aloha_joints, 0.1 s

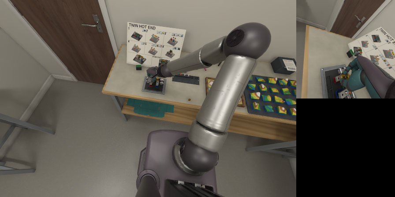R joints 12 49 36 109 38 -5 -78, 523 214 88, 2 2 -100, 71 70 3, 5, tips 15 32 124, 16 59 126, 7 45 63, -10 43 56, -22 42 51. Torso joints 775. Base. Camera 6 163 791, 46 7 -88, 14 -99 0
[0.204, 0.858, 0.627, 1.896, 0.668, -0.090, -1.357, 0.05, 0.015, 0.032, 0.124, 0.016, 0.059, 0.126, 0.007, 0.045, 0.063, -0.010, 0.043, 0.056, -0.022, 0.042, 0.051, 0.775, 0.000, 0.000, 0.000]

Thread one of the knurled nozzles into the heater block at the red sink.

[0.204, 0.858, 0.626, 1.896, 0.668, -0.090, -1.357, 0.11, 0.015, 0.028, 0.124, 0.015, 0.063, 0.126, 0.007, 0.045, 0.062, -0.010, 0.043, 0.056, -0.021, 0.042, 0.051, 0.775, 0.000, 0.000, 0.000]
